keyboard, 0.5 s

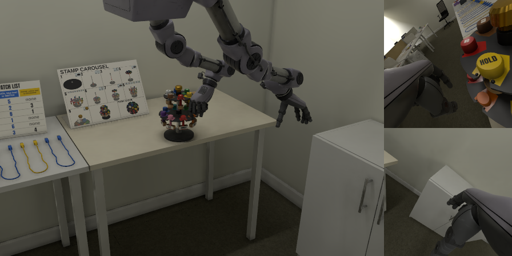R 393 619 1457, 0 100 0, 87 0 49, 96, tips 15 -12 123, 26 105 124, 5 106 125, -16 106 122, -40 102 103. L 30 663 1624, -1 100 0, 65 0 76, 18, tips 15 -23 125, 22 -69 126, 5 -44 74, -11 -40 66, -27 -38 59. Base. Camera 1608, 0 41 91, 100 -1 0

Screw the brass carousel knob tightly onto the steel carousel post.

L> x1 B 99 25 0.0
